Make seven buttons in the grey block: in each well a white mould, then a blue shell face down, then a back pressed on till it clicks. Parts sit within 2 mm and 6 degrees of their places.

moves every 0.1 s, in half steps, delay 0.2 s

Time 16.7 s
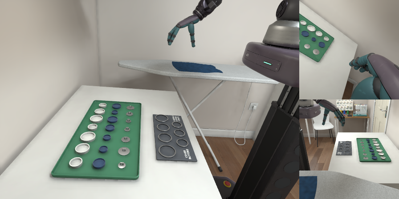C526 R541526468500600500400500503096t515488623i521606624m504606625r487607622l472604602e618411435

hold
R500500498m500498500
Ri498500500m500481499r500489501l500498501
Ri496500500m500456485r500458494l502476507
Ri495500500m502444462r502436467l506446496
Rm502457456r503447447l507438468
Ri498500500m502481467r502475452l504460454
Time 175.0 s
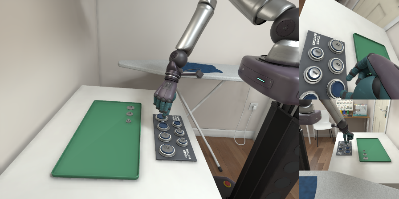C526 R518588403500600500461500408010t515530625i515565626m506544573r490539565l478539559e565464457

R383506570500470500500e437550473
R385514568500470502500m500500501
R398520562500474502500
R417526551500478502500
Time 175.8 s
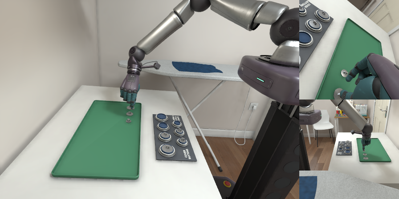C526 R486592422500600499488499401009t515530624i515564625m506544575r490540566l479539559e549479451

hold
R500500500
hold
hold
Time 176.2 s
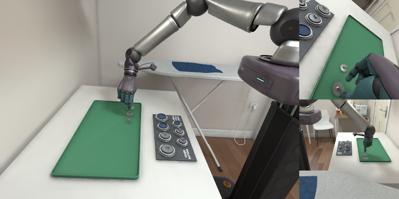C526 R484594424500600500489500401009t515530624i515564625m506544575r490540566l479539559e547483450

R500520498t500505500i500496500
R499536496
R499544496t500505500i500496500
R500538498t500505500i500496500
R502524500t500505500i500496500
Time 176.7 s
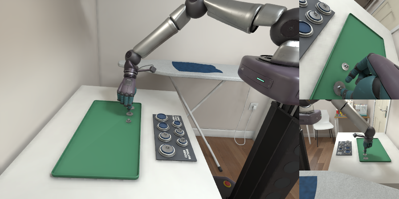C526 R483598424500600500489500401004t515534625i515561625m506544575r490540566l479539559e547485450

R502512500t500505500i501496500
Rt500505500i501495500
Rt500505500i501495500
Rt500502500i500498500
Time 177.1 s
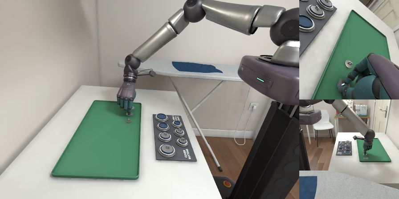C526 R483602424500600500489500401000t515539625i516557625m506544575r490540566l479539559e546489450

Rt500506498i500495498m500500499r500500499
Rt501510496i501492496m500500497r500500497l500500497
hold
Rt501510497i502491497m500500497r500500497
Rm500500497r500500497l501500498
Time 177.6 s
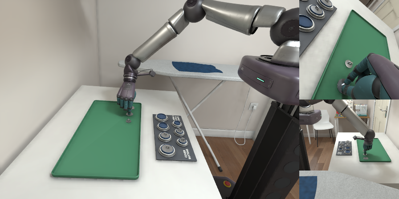C526 R483602424500600500489500401000t515540625i516555625m506544574r490540565l479539559e546489449

R502492500m500500497l501501498
R502478500i501491497m500500497r500500497l501501498
R509462495500504500500m500500497r500500497l500500498
R524448484500512500500
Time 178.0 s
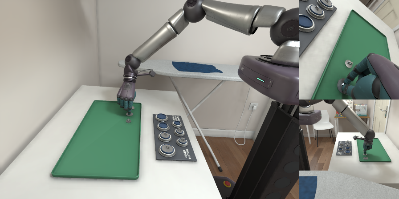C526 R483602424500600500489500401000t515541625i517556626m506544570r490540561l479540555e546489449

R550444470500522500500m500500497r500501497l500500498
R578444454500530500500
R600450441500536500500m500500497l500501498
R613456433500538500500
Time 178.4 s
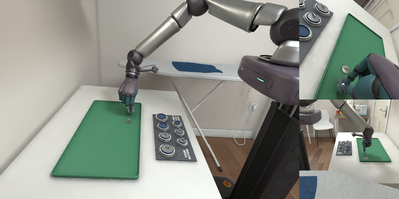C526 R486595422500600500484500401000t515541625i516556626m506544567r491540558l479540553e549481451

R619466430498540500500m500501498r499501499l500501499
R621476429498540500500
R614488435498536500500
R599498443500532500500m500500499r500502499l500501500
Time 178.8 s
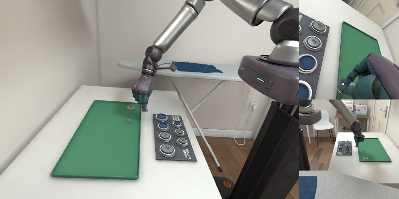C526 R503588412500600500464500407000t515541625i516556626m506544564r490541557l479541551e560466455

R574506457500524500500
R548514471
R526514484
hold
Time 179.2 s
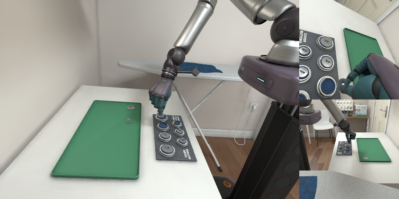C526 R519587402500600500447500415000t515541625i516556626m506545563r490543556l478542551e570464460

hold
hold
hold
R502524500
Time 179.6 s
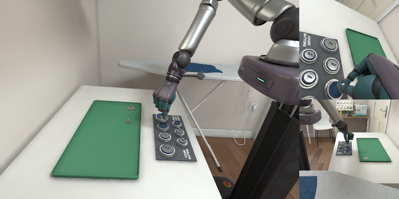C526 R522589400500600500445500417000t515541625i516556626m506545563r490543556l478542551e571466462

R500546500
R500554500
R500546500
R502534500
R502526500
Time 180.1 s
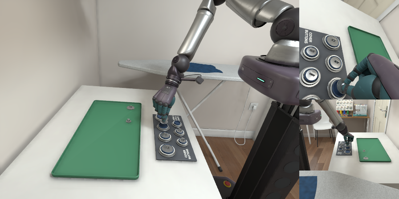C526 R522594400500600500445500417000t515541625i516556626m506545563r490543556l478542551e569471463

R502524500
R502524500
R502526500
hold
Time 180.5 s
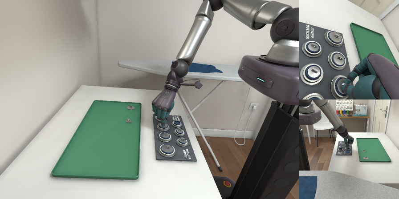C526 R522599400500600499445499417000t515541625i516555625m506545563r490543556l478542551e568476464

hold
hold
R502518502t501507498i501493498
R502512502t500502499i500498499
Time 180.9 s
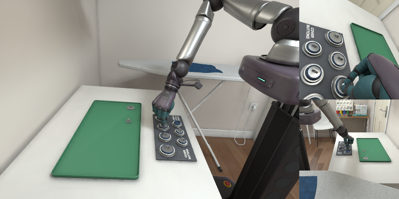C526 R522599400500600500445499417000t515541625i516555625m506545563r490543556l478542551e568476464

R502504502t500499500i500501500
R502494502t500497500i500504500
R502482500t500494500i499505500
R500470500t500486500i499511500m500499505r500498504l501498503
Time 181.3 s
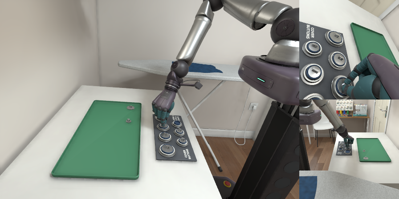C526 R522599400500600500445500417000t515541624i516556625m506545563r490543556l478542551e568476464

R494458499500496500500t500489500i499508500m500499504l500499503
R482456503500490500500t500494500i499504500m500499508r500498507l500499504
R457458508500480500500m500500505r500500504l500499502e470448460
R429462515500474500500r500500503l501498504
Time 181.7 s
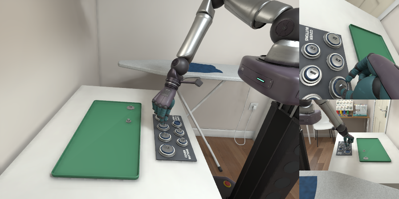C526 R521595400500600500445500416009t515530625i515565625m506544566r490541559l478541553e569472463

R402470521500468500500i500499500m500500502r500500502l501499504
R382480524500464500500m500500502r500500502
R372494525500460500500m500500502r500500502l500500502
R374508525500460500500m500500502r500500502
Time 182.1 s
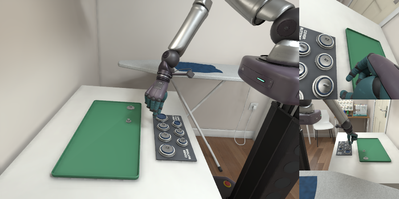C526 R512589402500600500456500410010t515529625i515565625m507544571r490541563l479539558e563465456

R392520522502464500500m500500502
R416530517502472500500r500499501
R445530512502482500500
R469526507500490502500
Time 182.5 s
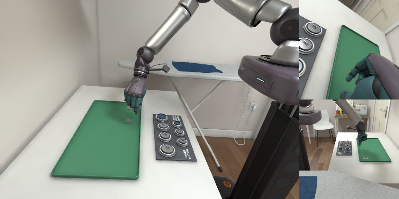C526 R491589406500600499477500403010t515529625i515565625m507543573r490541565l479539559e550471449

R486518504
hold
hold
hold
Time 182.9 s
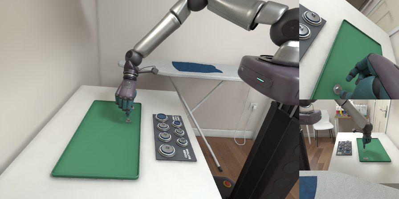C526 R484594408500600500485500401010t515529625i515565625m507543574r490540566l479539559e545479446

hold
R502518498t500506500i500495500
R499534496
R500542498i500495500
R500538498t500505500i501495500
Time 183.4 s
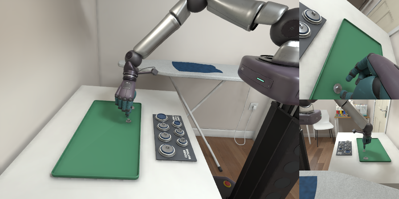C526 R484596408500600500485500401006t515531625i515563626m507543574r490540566l479539559e544481446

R502524500t500505500i501495500
Rt500505500i501495500
Rt500505500i500495500
Rt500505500i500495500
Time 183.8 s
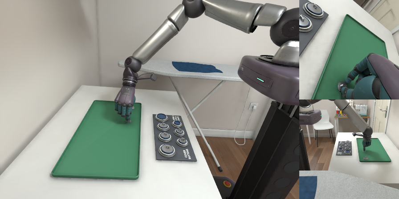C526 R483601408500600500485500401000t515537625i516558626m507543574r490540566l479539559e543485446

Rt501504498i501495498
Rt501508496i501491496m500500497r500500497l500501498
Rt501509496l501500497
Rt501511497i502491497m500500497r500500497l501501497
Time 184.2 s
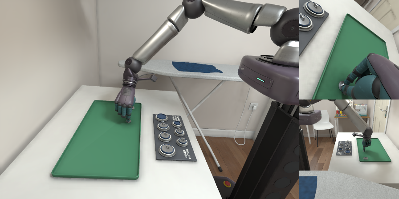C526 R483602408500600500485500401000t515540625i516555626m507543574r490540566l479539559e543485446

Rt501510497m500500497r500500497l501501498
Rm500500497r500500497l501500498
R502492498m500500497r500500497l500500498
R502478498m500500497r500500497l500500498
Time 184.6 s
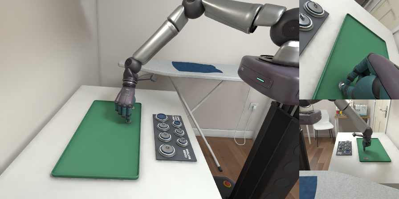C526 R483602408500600500485500401000t515541624i517555626m507544570r490540562l479540556e543485446

R512464498500504500500
R528452500500508500500i501490496m500500497r500501497l500501498
R557448500500516500500
R585448500500522500500m500500497l500501498
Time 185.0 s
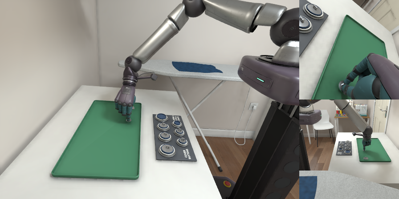C526 R484599408500600500485500401000t515541624i517555626m507544567r490540559l479540554e544483446

R611454498500528500500
R625462498500528500500m500501498r499501499
R633468496500530500500
R635474496500530498500
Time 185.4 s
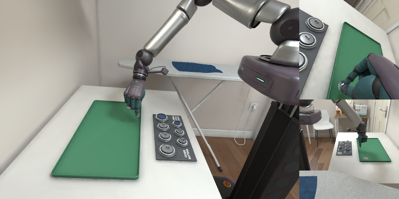C526 R495591408500600500474500403000t515541624i517555626m507544564r491541557l479541552e552471451

R635480496500530498500r500502499
R633488496500528498500
R623494498500526500500
R605504497500522500500
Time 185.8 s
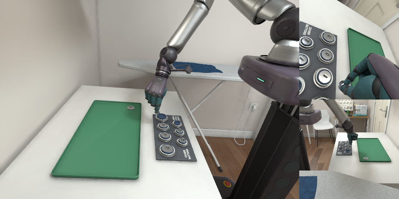C526 R517587407500600500458500409000t515541624i517555626m507545563r490542556l478541552e568463459

R579510498500516500500
R550514497
R528514498
R514510498500502500500
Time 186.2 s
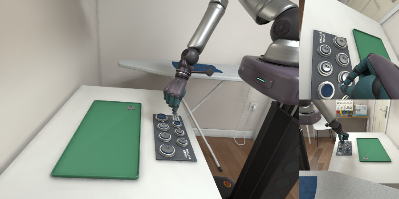C526 R535587407500600500446500416000t515541624i517555626m507545563r490543556l478541551e584464467

R506504499
hold
hold
R502524500
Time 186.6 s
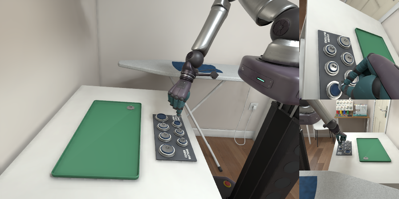C526 R538589407500600500445500417000t515541624i517555626m507545563r490543556l478541551e585465468

R500546500
R500554500
R500544500
R502532500
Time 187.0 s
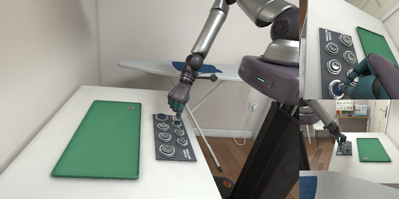C526 R538593407500600500445500417000t515541624i517555626m507545563r490543556l478541551e585468469

R502524500
R502522500
R502522500
R500522500
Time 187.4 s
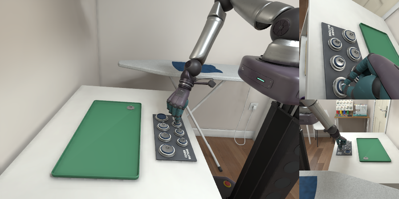C526 R538598407500600500445500417000t515540624i517554625m507545563r490543556l478541551e583475471

hold
hold
hold
hold
R500514502t501506498i501494498
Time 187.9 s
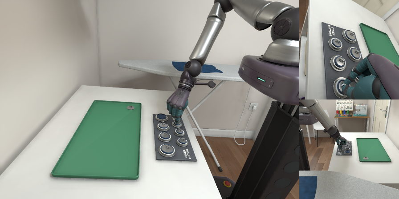C526 R538599407500600500445500417000t515540624i517554625m507545563r490543556l478541551e583476471

R500508502t500501500i500499500
R500502502t500498500i500502500
R502494502t500496500i500504500
R502484500t500492500i499507500m500500501r500499501l500500501
R500470500t500489500i498511500m500499505r500498504
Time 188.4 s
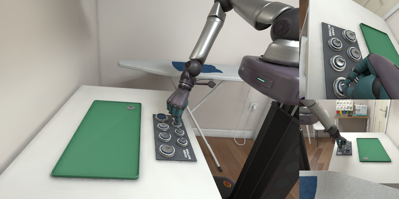C526 R538599407500600500445500417000t515539624i517555625m507545563r490543556l478541551e583476471

R492460503500498500500i498508500m500499504l500498505
R481458511500494500500t500496500i499504500m500499507r500499507l500499504e489448477
R459462524500488500500m499500504r500499505
R435466538500484500500i500499500m499501504r500499504l500500502
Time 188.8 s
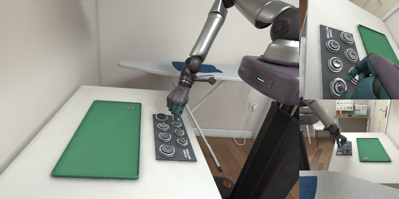C526 R537594407500600500445500416010t515529624i515565625m507544567r490541559l478540554e584472470

R411472552500478500500m499501503r500500502
R394478560500476500500m500500502r500500502l500500502
R384484566500474500500m500500502r500500502
R381490568500474500500m500500502
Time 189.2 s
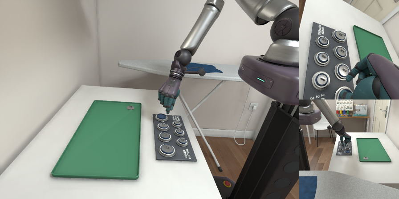C526 R526589414500600500453500412010t515529624i515565625m506544572r490540564l478540557e578464465

R379496571500472500500l501499502
R379502571500472500500
R383510570500474500500m500500501l501499501
R387516567500474500500
